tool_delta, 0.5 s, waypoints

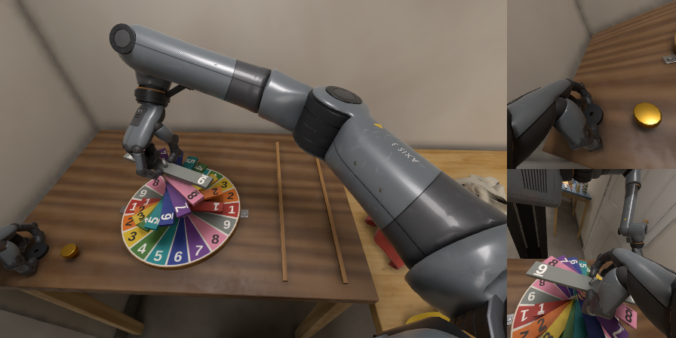R -192 355 337, 24 96 -13, -57 3 -82, 12, tips 17 26 108, 26 64 109, 6 45 63, -14 43 57. L -515 524 222, 16 98 7, 50 -2 -87, 22, tips 17 -20 108, 26 -72 109, 6 -44 66, -13 -41 59. Base. Camera 526, 0 73 69, 100 0 0

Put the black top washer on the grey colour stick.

R501500500500500500502t500498500i500502500m500500501r500500500 L525502455499500505485t501497499i500504499m500500501r500500500 B500500500
